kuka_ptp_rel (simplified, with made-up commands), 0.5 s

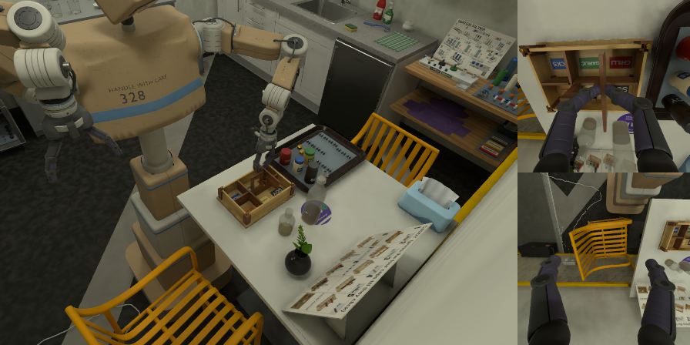R joints 157 29 -131 107 -73 52 65, 337 -278 1406, 0 0 -100, 0 100 0, 126, tips 0 -74 146, 0 74 147. L joints 89 43 -109 108 -67 -6 66, 353 276 1076, 1 -7 -100, -3 100 -7, 0, tips 0 7 145, 0 -9 146. Torso joints 749. Base. Camera 976 -337 1947, -50 48 -72, 64 77 6

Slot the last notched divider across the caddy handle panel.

L: PTP_REL {A1 -2.77, A2 -0.41, A3 -0.61, A4 -1.55, A5 2.51, A6 -2.44, A7 -2.03}
